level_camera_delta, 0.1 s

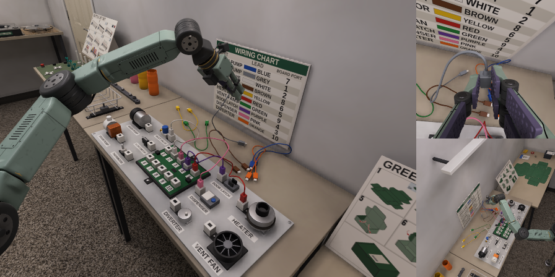R 98 318 735, 59 74 32, 71 -28 -65, 15. Base. Camera 1450, 2 57 82, 100 -3 0

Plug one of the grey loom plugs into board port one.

R503445490519502494485 B500500500
